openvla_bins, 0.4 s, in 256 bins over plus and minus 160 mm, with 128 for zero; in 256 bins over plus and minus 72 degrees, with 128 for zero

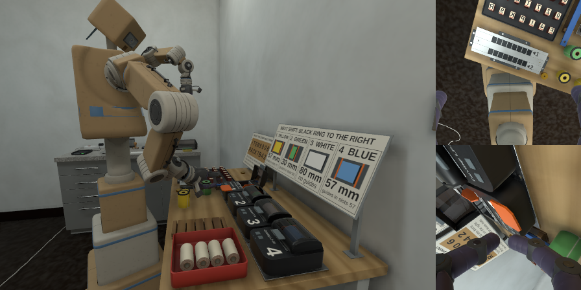R -10 157 788, 61 36 70, -74 58 34, 8, tips 0 -17 144, 0 7 144. L -164 -168 1039, 0 99 16, 55 14 -83, 126, tips 0 75 146, 0 -74 147. Base. Camera 367, -1 -99 -16

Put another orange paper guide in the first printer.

126 136 130 110 118 85 23 128 130 128 128 129 129 128 128 128 128 128 128 255 128 128 128 128 128 128 128 128 128
